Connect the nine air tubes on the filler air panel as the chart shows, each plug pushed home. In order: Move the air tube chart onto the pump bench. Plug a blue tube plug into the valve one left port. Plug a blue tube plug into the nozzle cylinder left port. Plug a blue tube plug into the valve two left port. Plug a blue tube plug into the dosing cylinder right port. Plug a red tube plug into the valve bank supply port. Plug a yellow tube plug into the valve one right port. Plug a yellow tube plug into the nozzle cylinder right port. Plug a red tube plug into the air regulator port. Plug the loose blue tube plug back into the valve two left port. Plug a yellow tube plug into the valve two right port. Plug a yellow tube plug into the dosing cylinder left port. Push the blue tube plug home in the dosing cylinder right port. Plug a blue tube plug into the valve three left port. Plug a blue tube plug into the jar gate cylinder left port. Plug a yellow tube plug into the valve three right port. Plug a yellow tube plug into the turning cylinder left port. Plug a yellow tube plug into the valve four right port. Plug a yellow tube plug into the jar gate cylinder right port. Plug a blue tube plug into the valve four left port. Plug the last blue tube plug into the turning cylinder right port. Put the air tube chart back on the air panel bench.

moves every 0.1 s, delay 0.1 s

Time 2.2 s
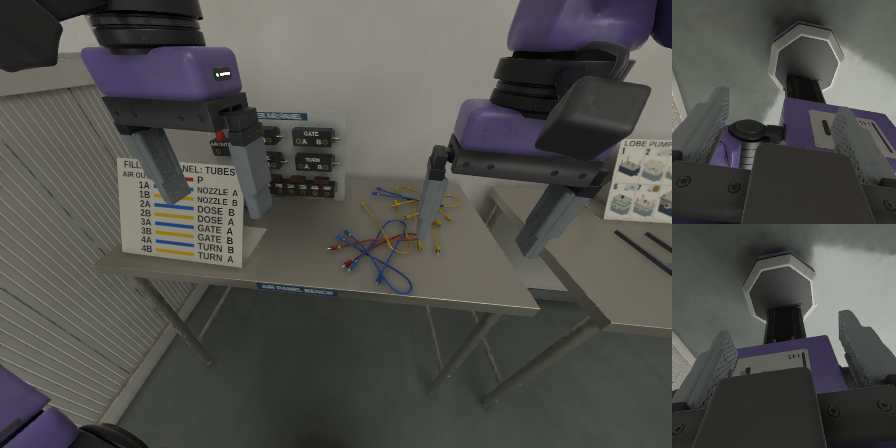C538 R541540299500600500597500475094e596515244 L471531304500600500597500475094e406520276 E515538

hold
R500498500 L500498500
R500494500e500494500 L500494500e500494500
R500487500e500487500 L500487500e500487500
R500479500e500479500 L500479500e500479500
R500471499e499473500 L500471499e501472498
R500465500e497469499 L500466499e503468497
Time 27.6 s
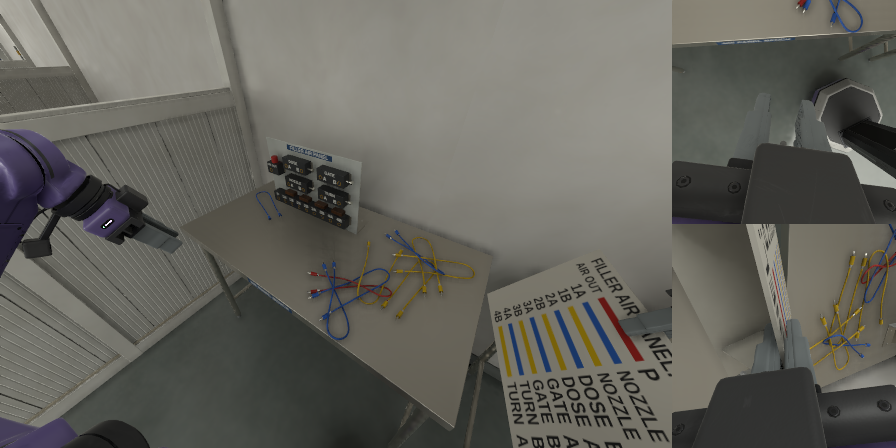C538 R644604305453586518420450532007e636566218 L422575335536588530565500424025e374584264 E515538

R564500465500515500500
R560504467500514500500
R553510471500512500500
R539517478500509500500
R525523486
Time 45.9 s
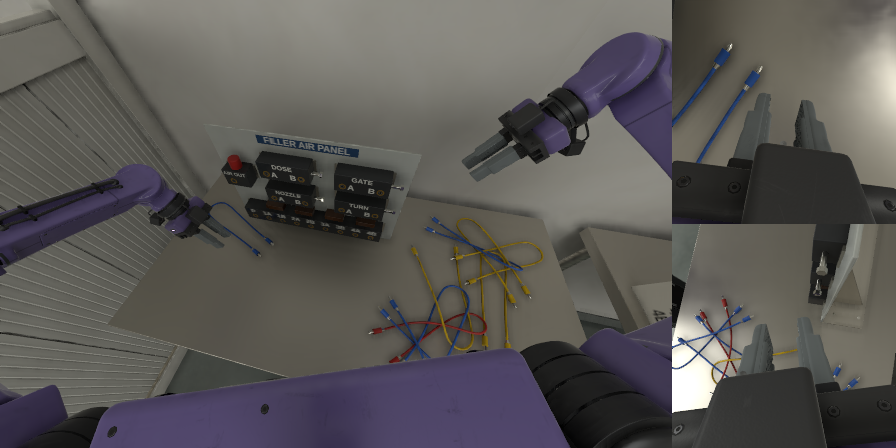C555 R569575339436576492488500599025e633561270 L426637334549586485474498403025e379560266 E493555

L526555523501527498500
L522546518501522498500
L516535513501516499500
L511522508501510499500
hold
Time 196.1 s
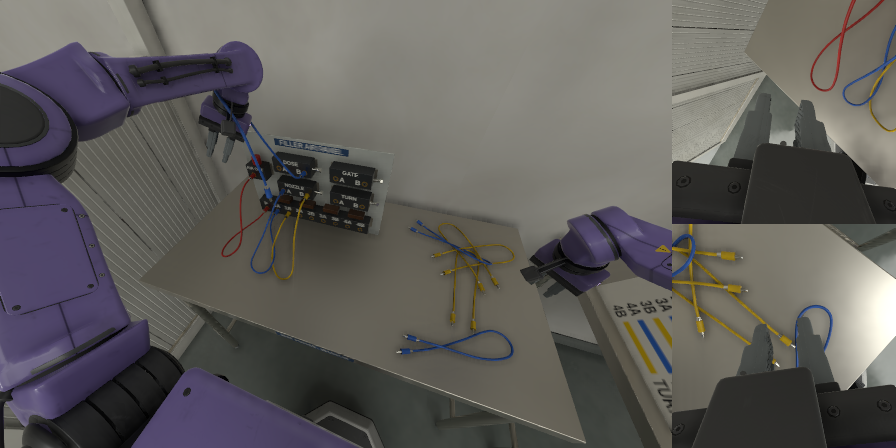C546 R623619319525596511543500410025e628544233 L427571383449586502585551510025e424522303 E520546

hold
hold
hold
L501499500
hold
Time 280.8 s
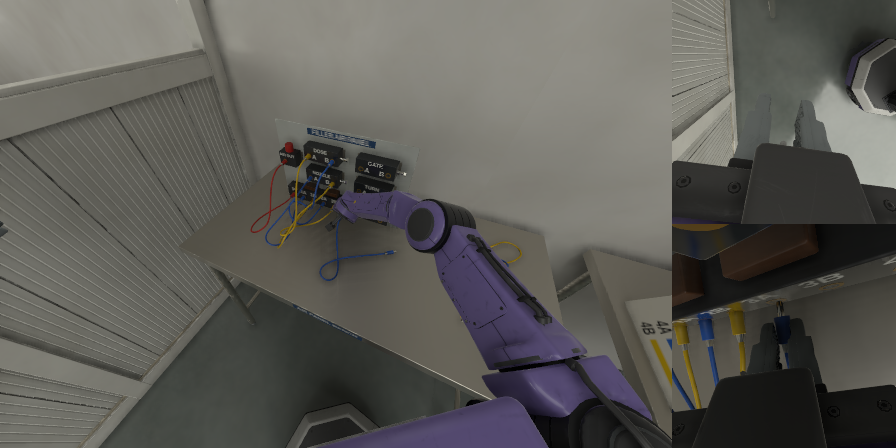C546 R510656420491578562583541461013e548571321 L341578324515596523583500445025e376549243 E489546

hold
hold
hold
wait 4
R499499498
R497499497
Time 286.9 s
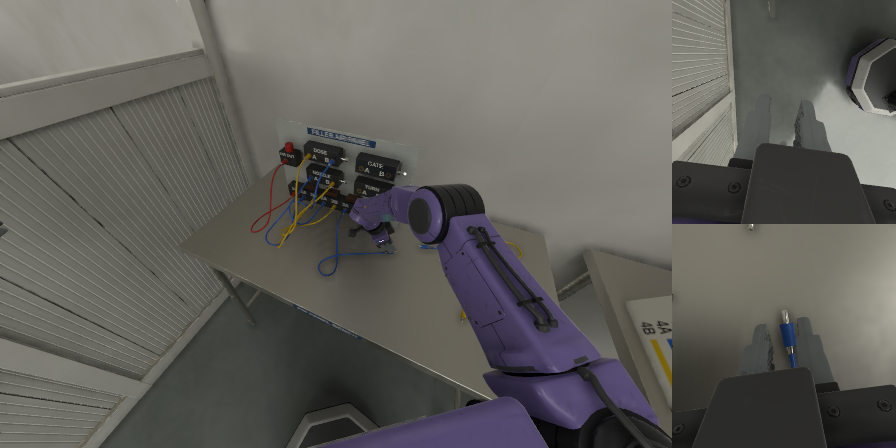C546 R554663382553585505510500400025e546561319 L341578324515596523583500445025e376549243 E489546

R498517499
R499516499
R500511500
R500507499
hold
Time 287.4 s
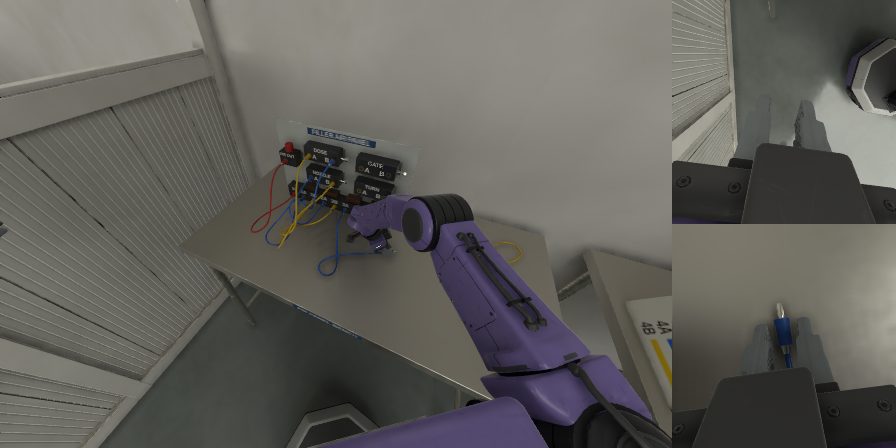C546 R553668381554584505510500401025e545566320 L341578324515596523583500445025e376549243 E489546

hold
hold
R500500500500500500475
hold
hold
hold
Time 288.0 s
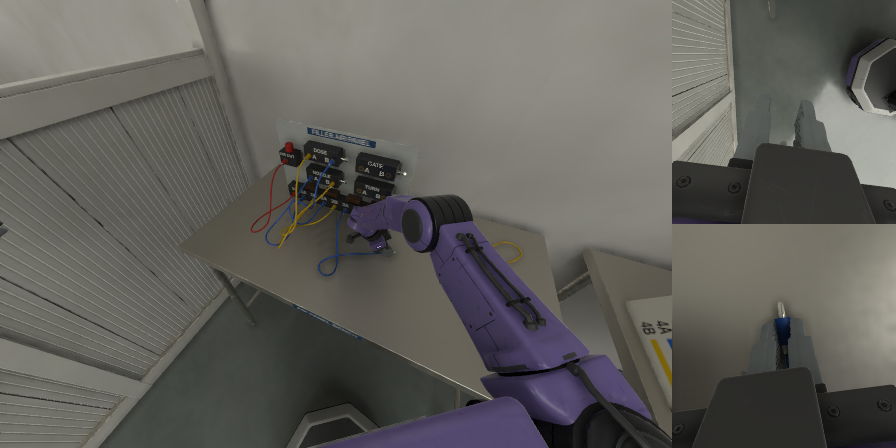C546 R553669381554584505510500401013e545567320 L341578324515596523583500445025e376549243 E489546

R500498500
R499492501
R497482503
R494468505500498500500e497477496
R489455507500495500500e494468493
R482444509500489500500
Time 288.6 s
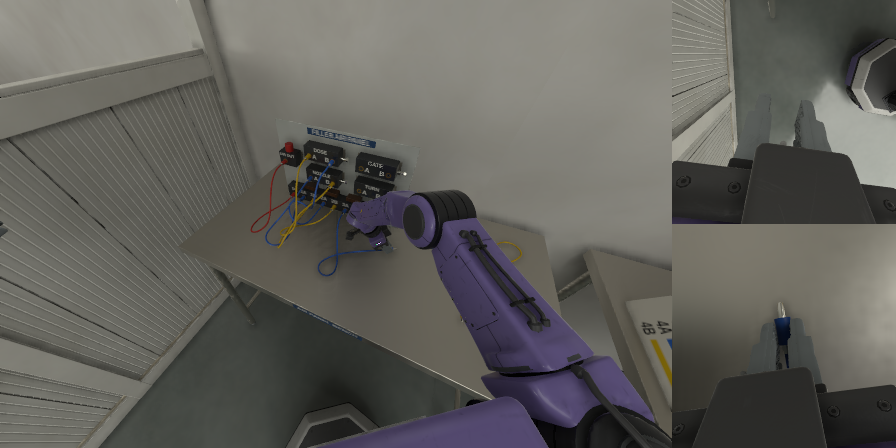C546 R552663382554584506511500401013e545564319 L341578324515596523583500445025e376549243 E489546

R475436511500483500500
R469432512500477501500
R465431513499474501500
R463431514499472500500e498456479
R463431514499471500500e498460479
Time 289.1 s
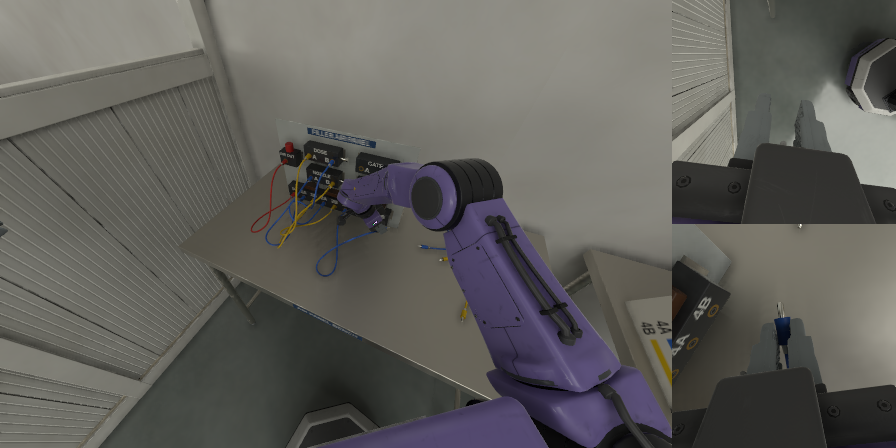C546 R542640387550584519535500406013e543547315 L341578324515596523583500445025e376549243 E489546

R462431514500470500500e499462478
R462432513500470500500e503465479
R461432513500470500500e505470481
R461432513500470500500e507474483
R461431514499470501500e508478485
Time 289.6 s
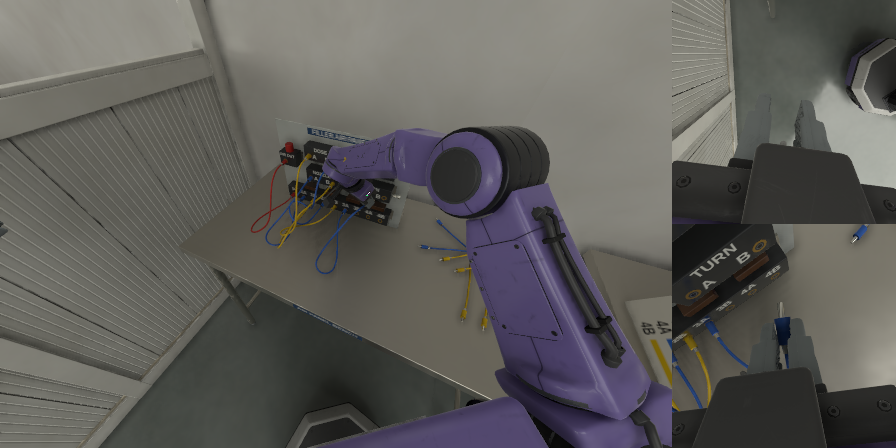C546 R527614392540584536568500427013e543533307 L341578324515596523583500445025e376549243 E489546

R463435516499470501500
R474452528499474501500
R487476540500479500500
R502503546500487500500
R511521546
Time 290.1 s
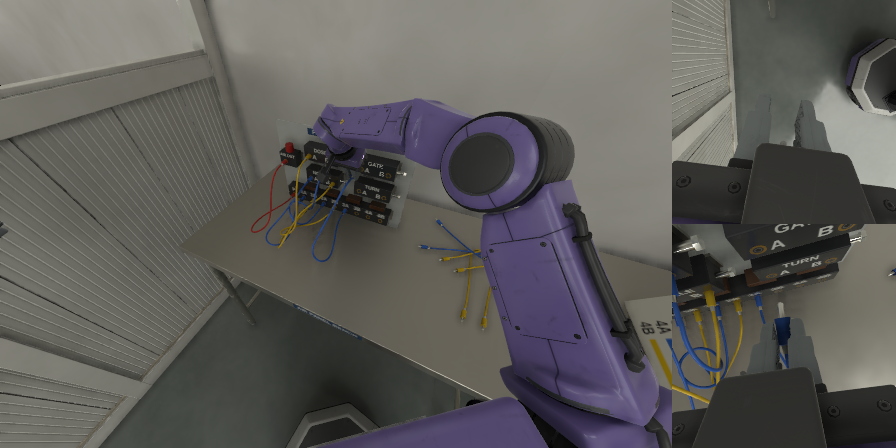C546 R516595401525585546589500454013e546529305 L341578324515596523583500445025e376549244 E489546

R514527537
R513525526
R508517515
hold
hold
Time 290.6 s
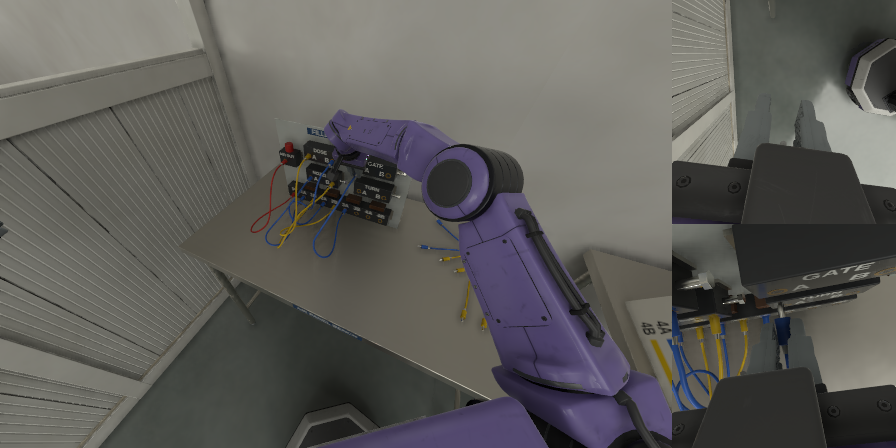C546 R520603412523585547590500457013e546541313 L341578324515596523583500445025e376549243 E489546

hold
hold
R501500500
hold
R502500502
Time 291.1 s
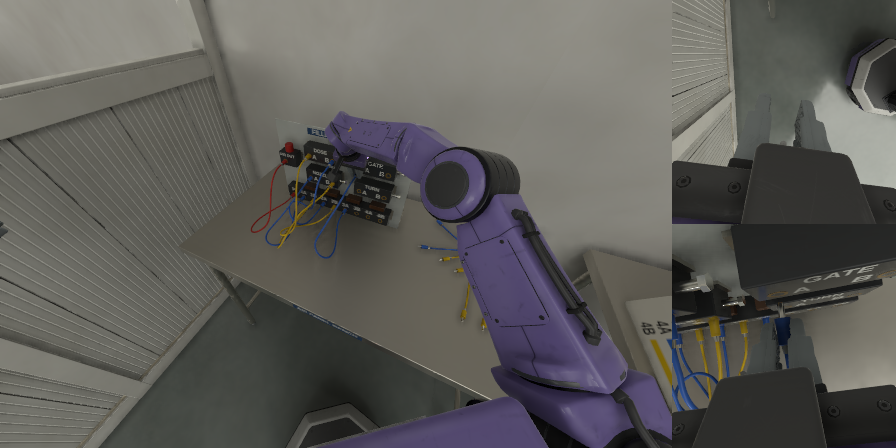C546 R520604413523585548590500457013e546543313 L341578324515596523583500445025e376549243 E489546

R503500504501499500500
R504500507
R504500508
R504500509
R505500510
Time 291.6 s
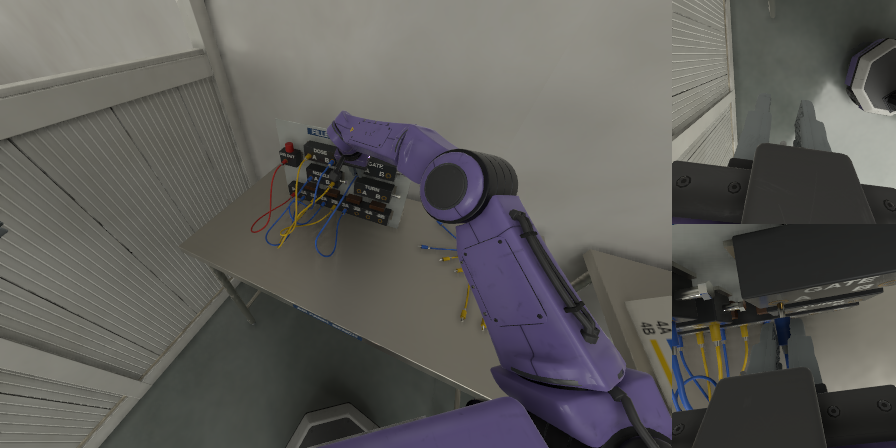C546 R521604415522585548591500458013e546544314 L341578324515596523583500445025e376549243 E489546

R506500511
R507500512
R508500514
R508500514
R508500515501500500500
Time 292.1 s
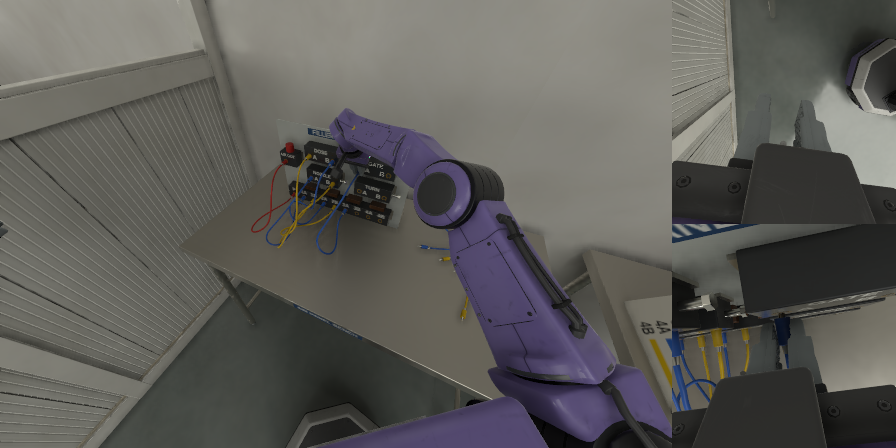C546 R522604418522585547591500458013e546548317 L341578324515596523583500445025e377549244 E489546

R508501515
hold
hold
R504501507
R502501502
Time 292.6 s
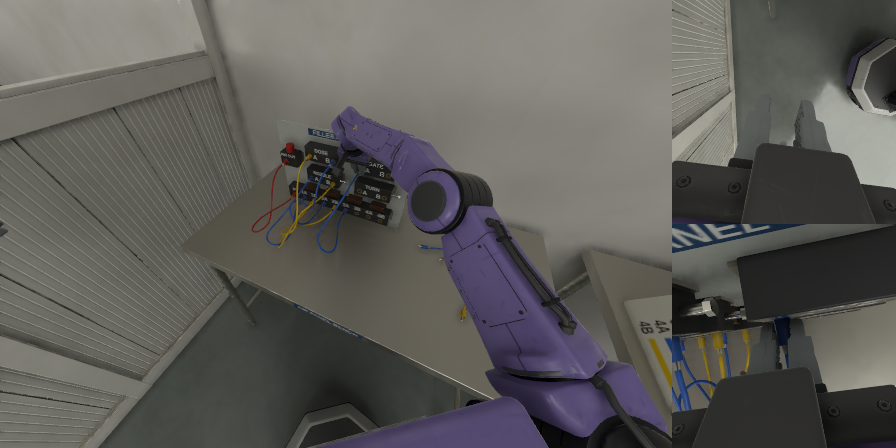C546 R523604420521586546591500458013e545553319 L342578324515596523583500445025e377549245 E489546

R501501500
hold
hold
hold
hold
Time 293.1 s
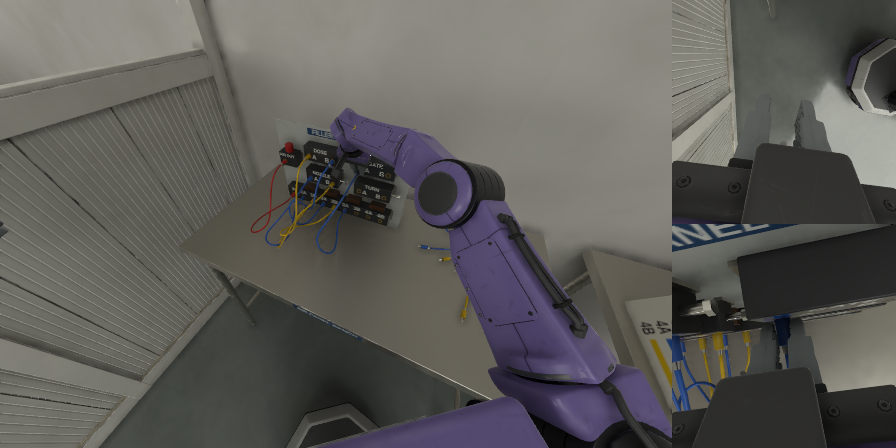C546 R522604418522585548591501458013e546548316 L341578324515596523583500445025e377549243 E489546

hold
R502500501500500499512
hold
hold
R500500500
R498495496
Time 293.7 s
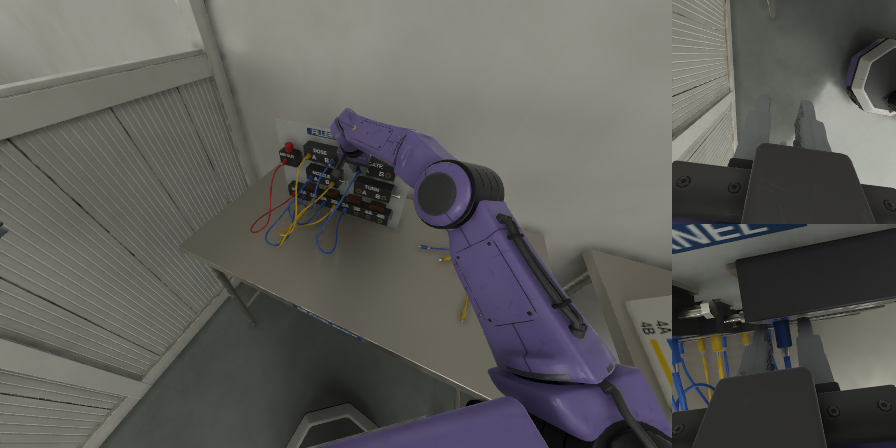C546 R523604418522585548591500458025e545549316 L341578324515596523583500445025e376549243 E489546

R495487489
R490476479
R485467468e501457478
R486469457
R493480445500498500500
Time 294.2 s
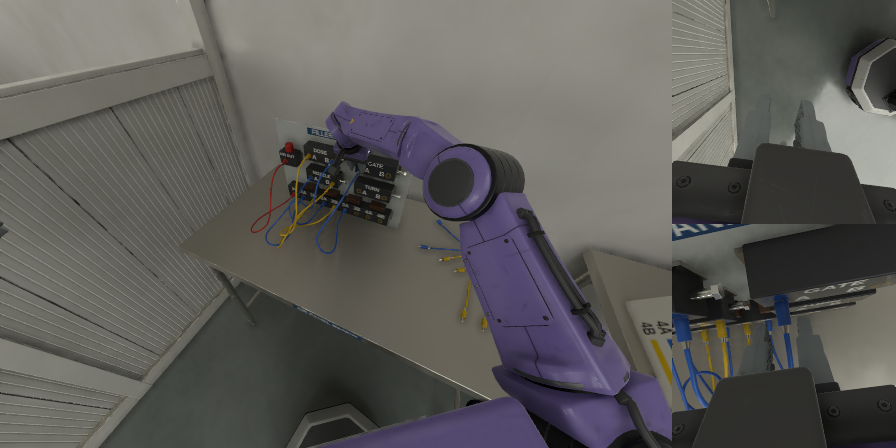C546 R520597412522585549591500458025e546541313 L341578324515596523583500445025e376549243 E489546

R506499441500496500500
R521520442500494500500
R533536446499493501500e535464472
R540546450499492501500
R542549452498491501500
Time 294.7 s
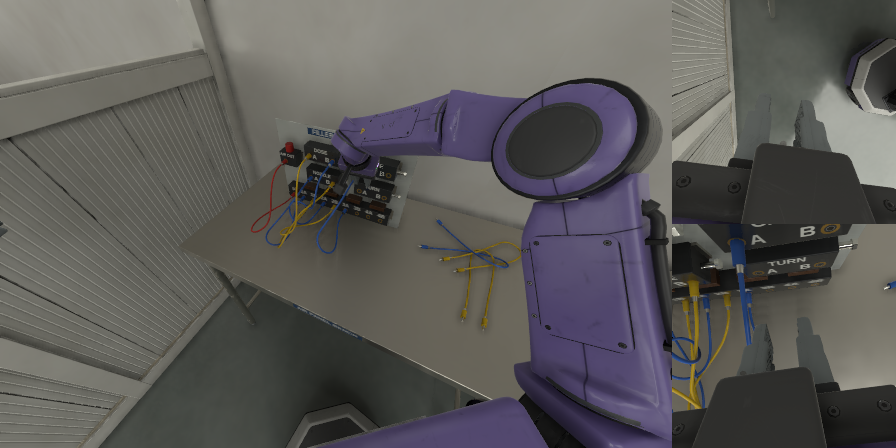C546 R524599392520584551593500464025e555522301 L341578324515596523583500445025e376549243 E489546

R544549453499489500500
R545548455499486500500
R547547456499483500500e524489484
R550544460499478500500
R552540465499471500500
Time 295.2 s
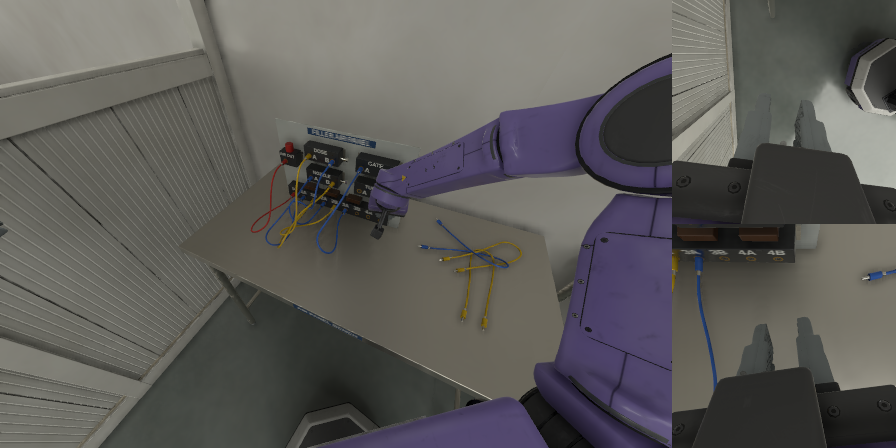C546 R541617376511584553598500480025e567516294 L341578324515596523583500445025e376549243 E489546

R551534472499466500500
R547527478498461500500
R543521485498459500500
R541516491499458500500
R541513496500458500500
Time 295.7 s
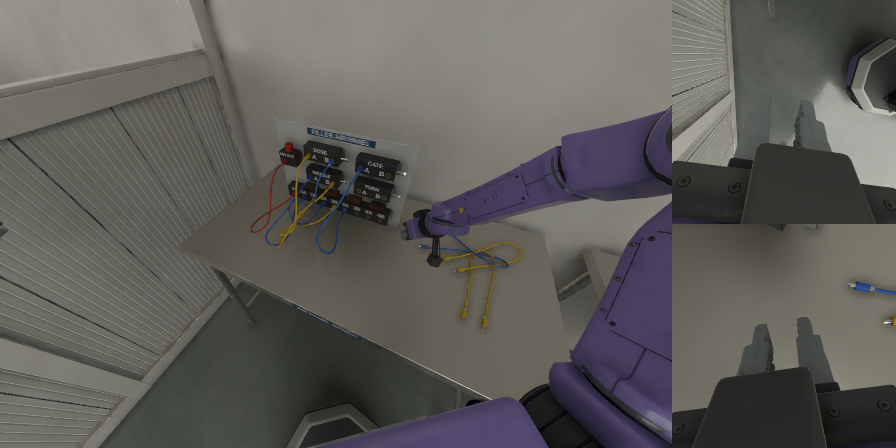C546 R559629367486585552597500525025e578515290 L341578324515596523583500445025e376549243 E489546

R542514497500458500500
R546517499499458500500
R549520499499458500500e526530522
R553523500499458500500e529537525
R555525500500458500500e531543525
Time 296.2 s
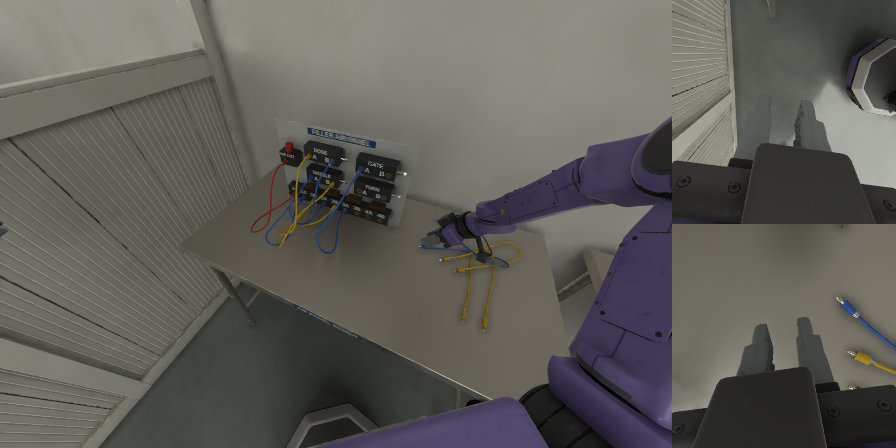C546 R576634367461585537569500572025e586521295 L341578324515596523583500445025e376549243 E489546

R556526500500458499500
R557527500500459499500
R557530498500460499500
R556534496500461500500
R553538492500463500500
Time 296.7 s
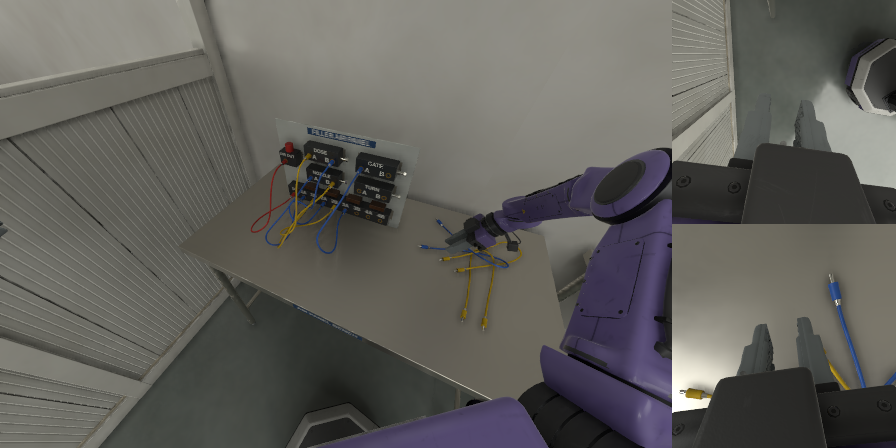C546 R596644368448585512522500598025e597539304 L341578324515596523583500445025e376549243 E489546

R548541489500467500500
R541539488500473499500
R532533489500479499500
R522523492501486499500
R512513495
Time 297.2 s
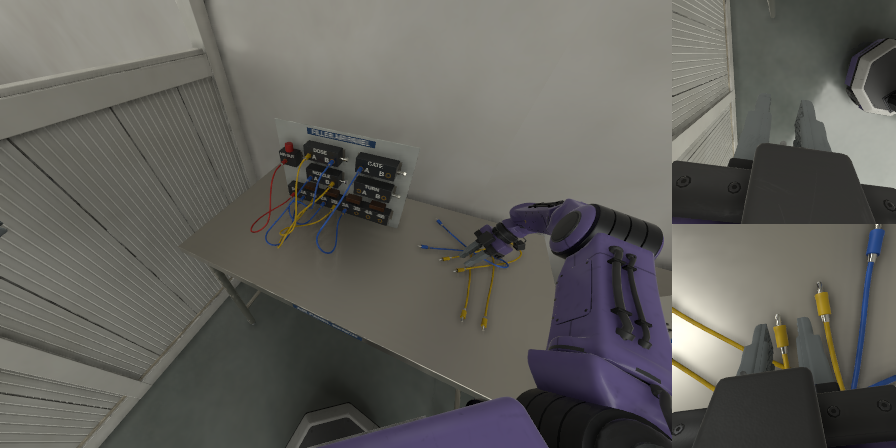C546 R612659364448585490483501599025e604564309 L341578324515596523583500445025e376549243 E489546

hold
R502502499500499500500
hold
hold
hold
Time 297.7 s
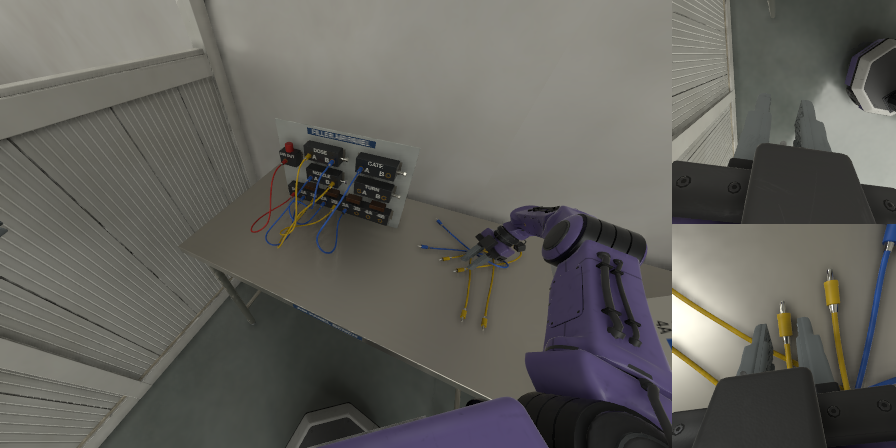C546 R615661363448585488478500598025e605570310 L341578324515596523583500445025e376549243 E489546

hold
R497505499501502498500
R495510499501503496500
R495514498501504495500
R496516498501503495500
R497517499
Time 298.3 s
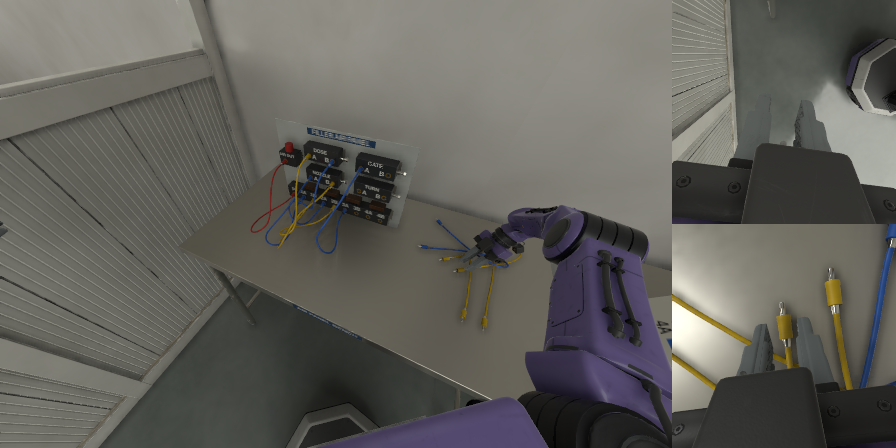C546 R614663363450586490481500598025e604568310 L341578324515596523583500445025e376549243 E489546

R499516499
R499512500
hold
R500503500
hold
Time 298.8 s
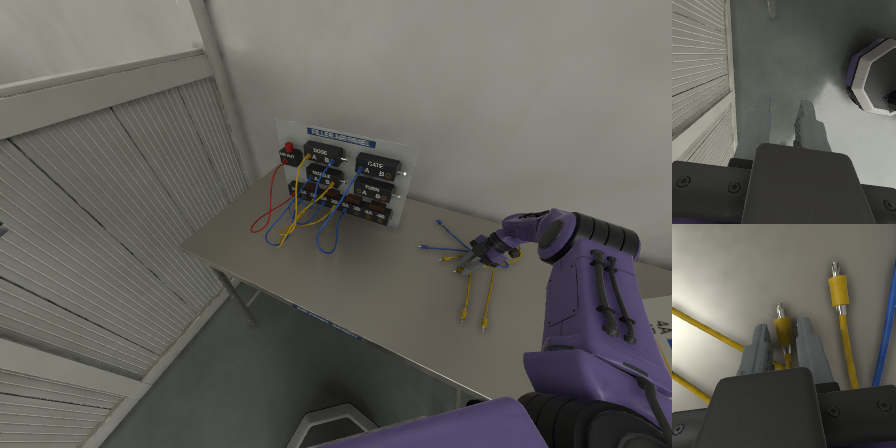C546 R613668363453588491482500598025e603570310 L341578324515596523583500445025e376549243 E489546

hold
R500500500500501500475
hold
hold
R500500499500500500500
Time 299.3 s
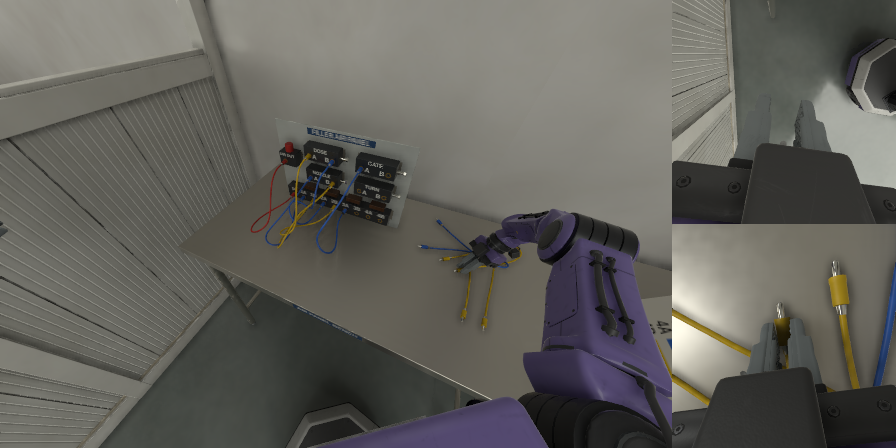C546 R613669363453588492483500599013e603570311 L341578324515596523583500445025e376549243 E489546

R500498499
R499491499e498491501
R496482498499500500500e497481500
R487472492497502499500e492463500
R475466485494504497500
R462468476491506496500
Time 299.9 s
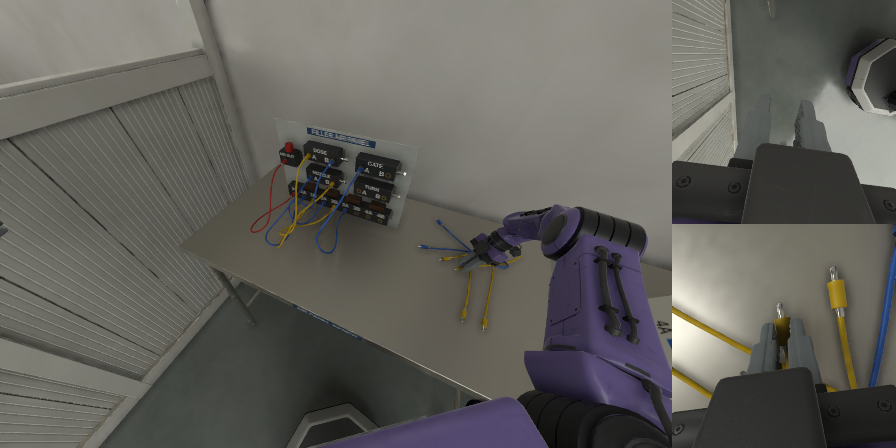C546 R612665362453588491483501599013e602566310 L341578324515596523583500445025e376549243 E489546

R454473470488507495500
R448478466486508495500
R445481466486509495500
R442481470487510497500e465461497
R439480474490511499500e468464495
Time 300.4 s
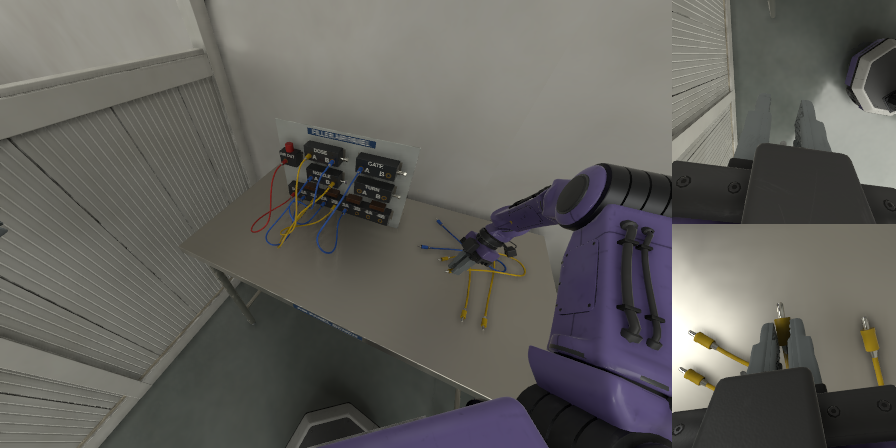C546 R596655352457589484493515599013e593545310 L341578324515596523583500445025e376549243 E489546

R437478480492512502500e472467492
R435477485495514504500e478469489
R435477488497514506500e482472486
R434477490498515507500e484473485
R435477491498515507500
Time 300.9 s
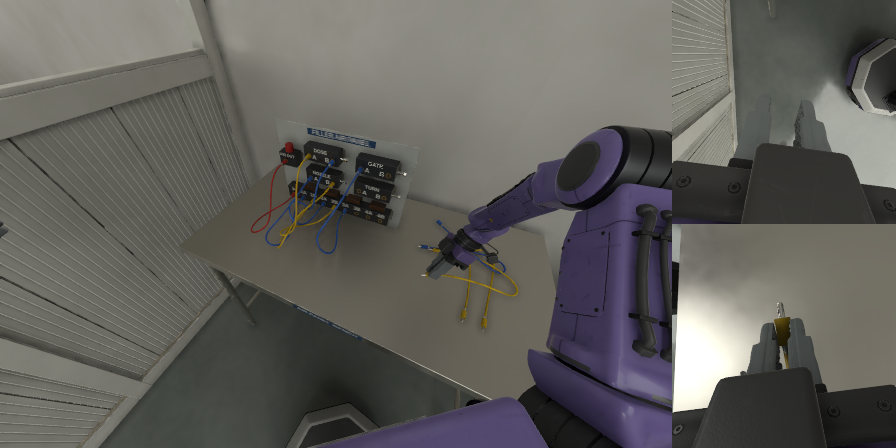C546 R573647345453587482508524597013e583532306 L341578324515596523583500445025e376549243 E489546

R435476491499515507500
R435476491499515506500
R435476491499515506500
R435476491499515506500e488480482
R435476492500515507500e489482482
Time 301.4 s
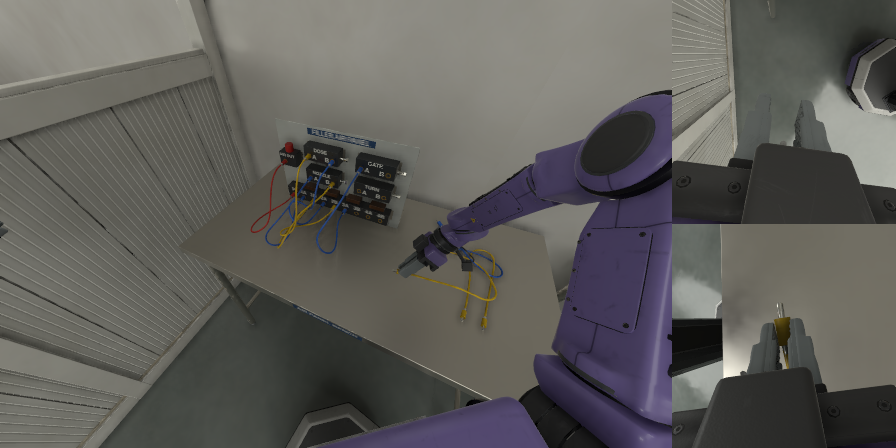C546 R548639341444582491525527593013e578523300 L341578324515596523583500445025e376549243 E489546

R436476492500515507500e490483483
R436476492500515507500
R436476492500516506500
R436476492501516506500
R436476492501516506500e501492489
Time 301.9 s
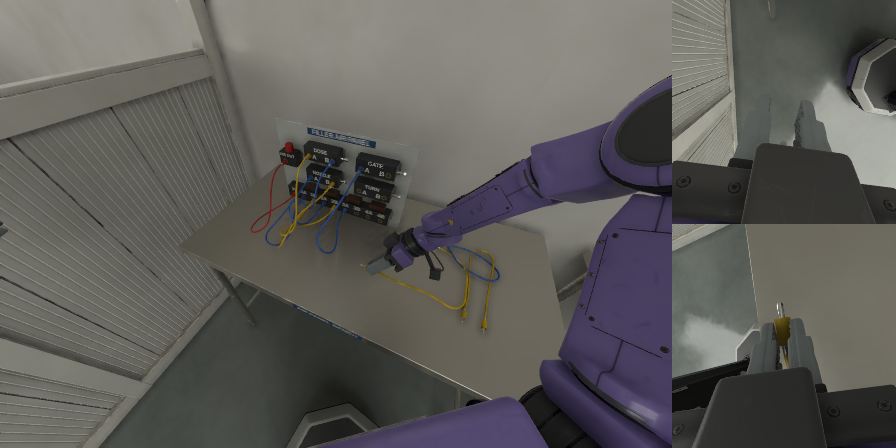C546 R524630338437577503540530587013e574517294 L341578324515596523583500445025e376549243 E489546

R437476492501515506500e504496493
R437476492502515506500e511502500
R437478491501514506500e531519514
R444480490501513505500e559548531
R453481493501511505500
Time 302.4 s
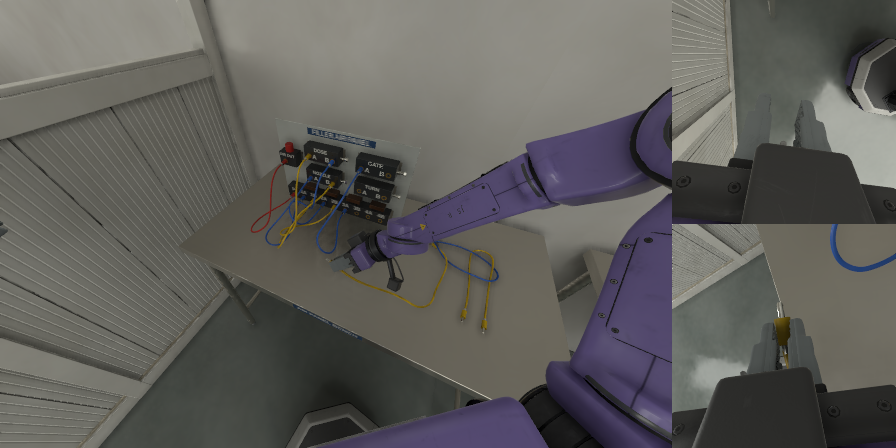C546 R500621335433573517555532578013e576516292 L341578324515596523583500445025e377549243 E489546

R463481498502511504500
R463480501502512505500
R455478500503514505500
R446477497503515506500
R442476495503515506500
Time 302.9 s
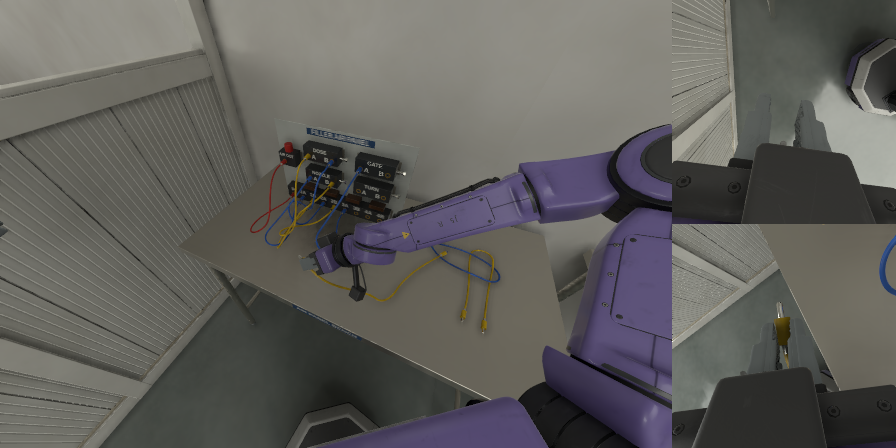C546 R482615333433569528564533569013e589534304 L341578324515596523583500445025e376549243 E489546

R446478494503513506500
R456482494502510505500e461502513
R470487496502507504500
R483493497
hold
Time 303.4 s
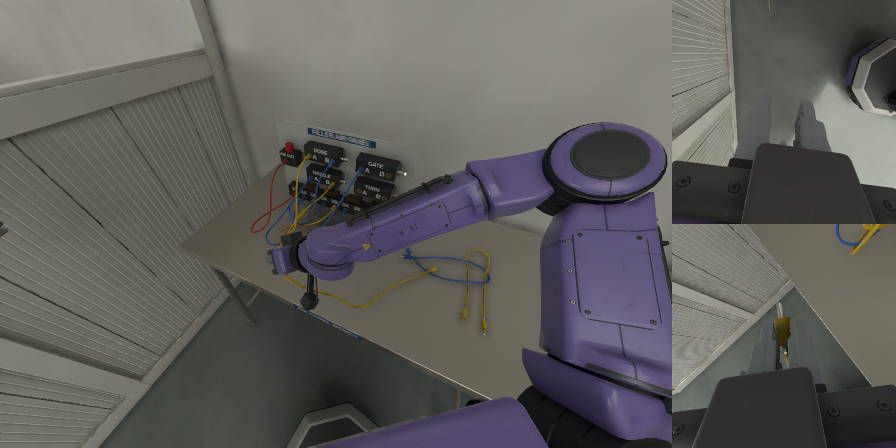C546 R464608331435564541572535559013e576536311 L341578324515596523583500445025e377549243 E489546

hold
hold
hold
hold
hold
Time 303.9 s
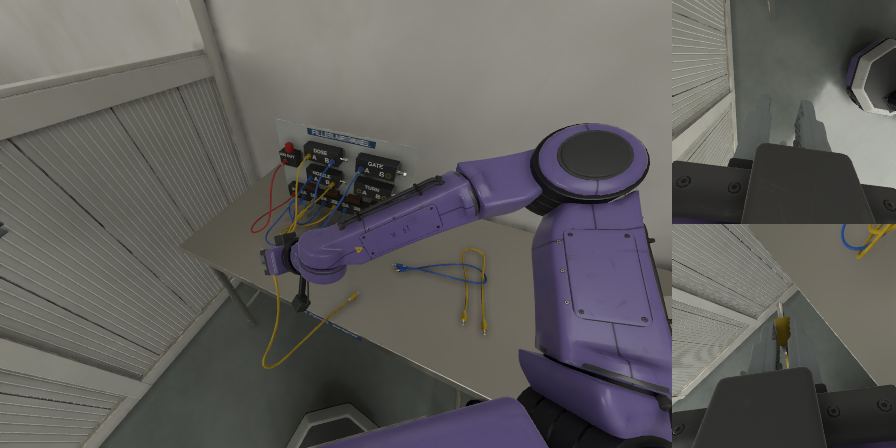C546 R462607331435563542573536558013e574537312 L341578324515596523583500445025e376549243 E489546

hold
hold
hold
hold
hold
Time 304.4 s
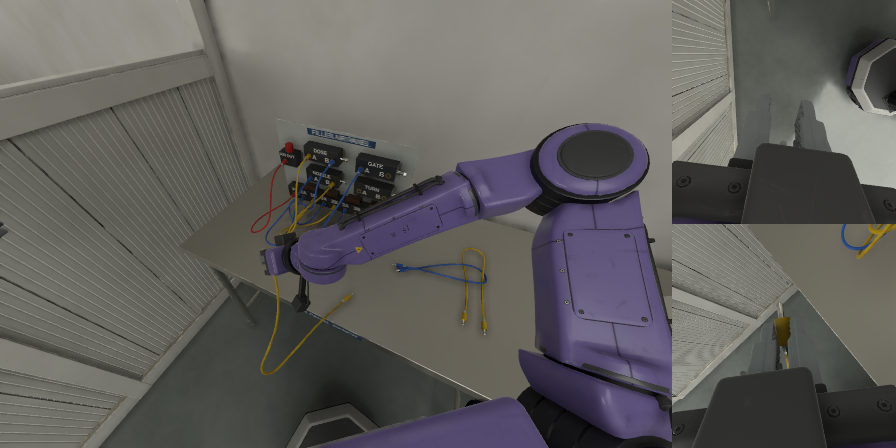C546 R462607331435563542573536558013e574537312 L341578324515596523583500445025e376549243 E489546

hold
hold
hold
hold
hold
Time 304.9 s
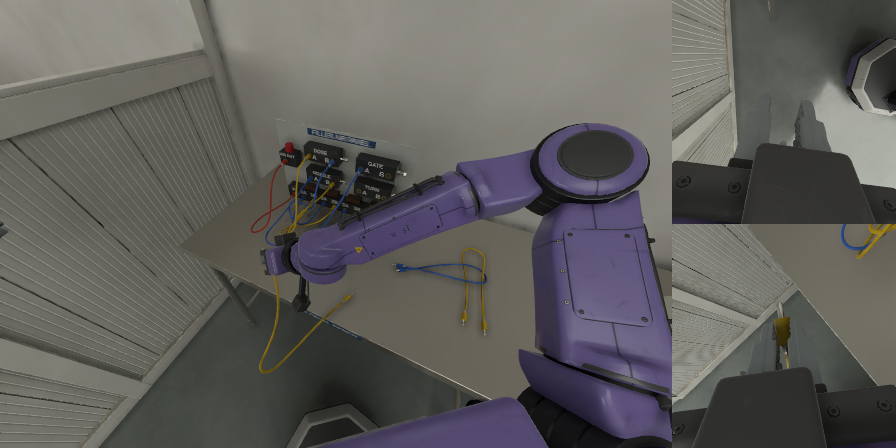C546 R462607331435563542573536558013e574537312 L341578324515596523583500445025e376549243 E489546

hold
hold
hold
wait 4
R508500505499505499500
R518501512498509499500
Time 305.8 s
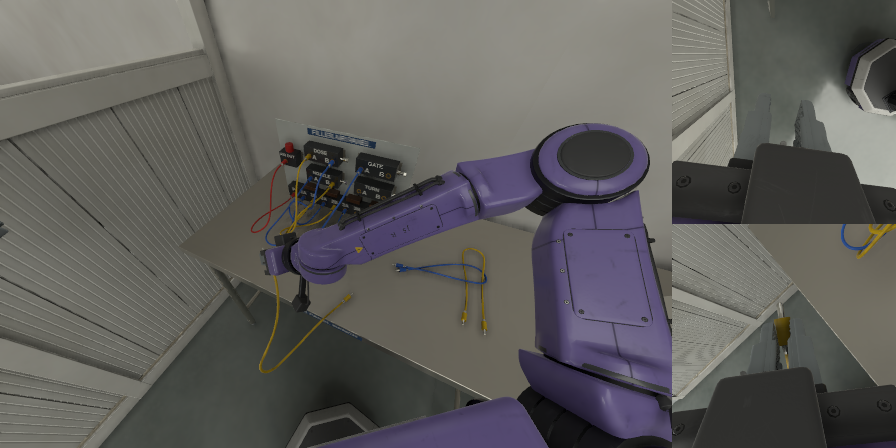C546 R462607331435563542573536558013e574537312 L341578324515596523583500445025e376549243 E489546

R534502522496517498500
R547503530494523498500
R560504537492530498500
R568504542491534499500e531499489
R573505544491537499500e532500488
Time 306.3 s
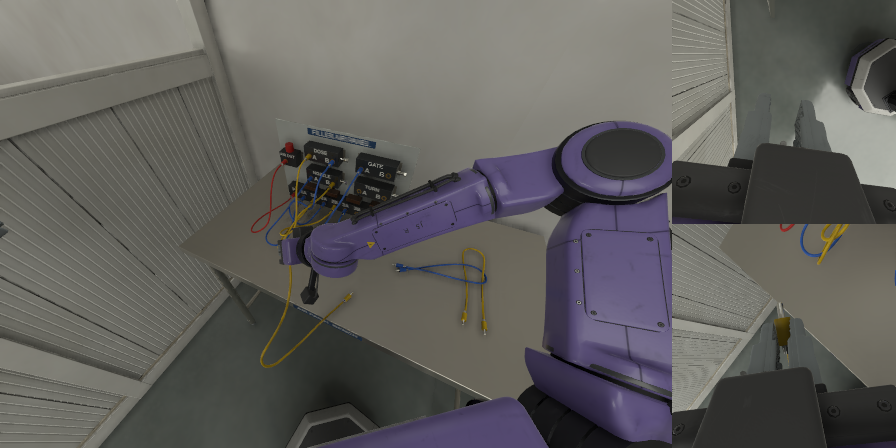C546 R474608339446566551584537540013e580535309 L341578324515596523583500445025e376549243 E489546

R575505545491538500500e531503489
R576505545491538501500
R576505545491538502500
R573509546491536502500
R567515549492534503500
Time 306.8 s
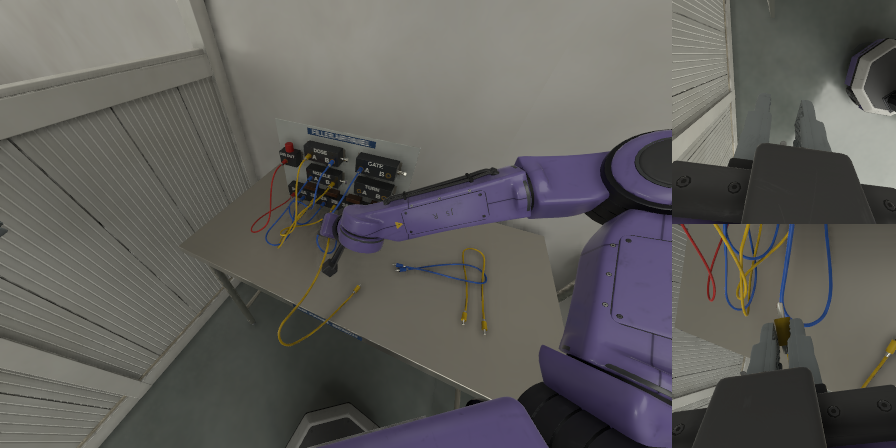C546 R501609355472573562591540494013e592536305 L341578324515596523583500445025e376549243 E489546

R551526553494526502500
R534538556497517502500
R518549559499509501500
R508554560500504500500
R503557560
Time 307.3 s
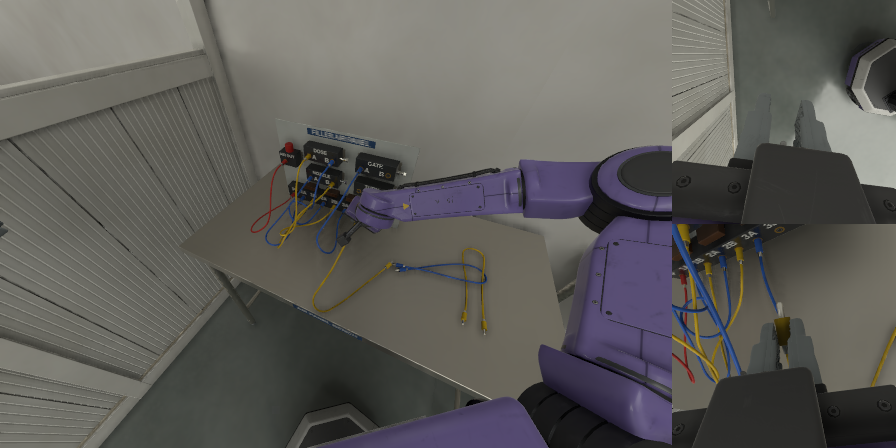C546 R519619375490578562583541462013e593542308 L341578324515596523583500445025e376549243 E489546

R500557559
R500558558e470548526
R500557558
R500554555
R500549550
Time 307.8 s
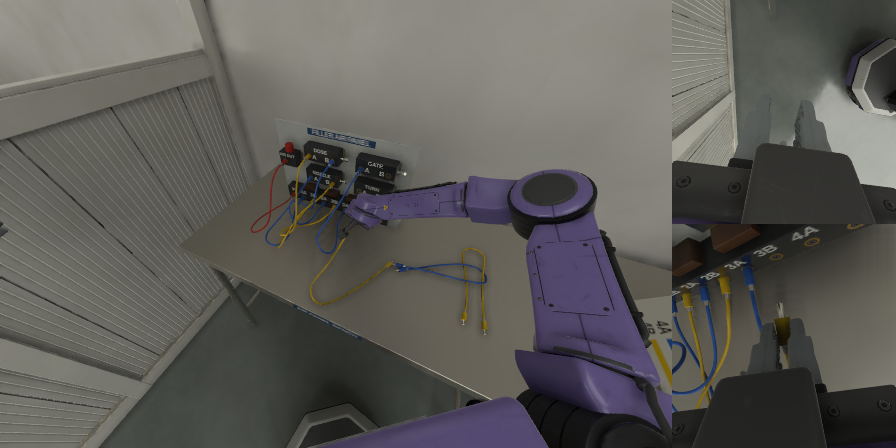C546 R520640397492578562583540460013e582557318 L341578324515596523583500445025e376549243 E489546

R499539540
R499529530
R499517518
R500509510
hold
